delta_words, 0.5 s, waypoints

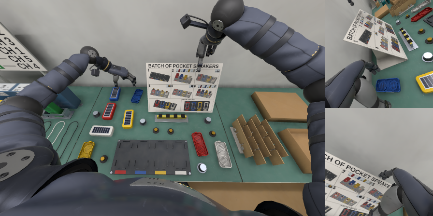R 169 280 462, 0 100 0, 20 0 98, 96, tips 15 -12 123, 23 106 124, 6 106 125, -10 40 66, -21 39 60. L -219 452 488, 1 100 0, -97 0 -26, 82, tips 15 1 124, 24 -95 126, 6 -95 125, -10 -40 66, -21 -40 59. Base. Camera 601, 0 81 58, 100 0 0

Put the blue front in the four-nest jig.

R right 0t500500500i500500500m500500500r500500501l500499500 L right 35 down 103 away 46 cw 26 open 1t500500500i500500500m500500500r500499500l500500500 B500500500
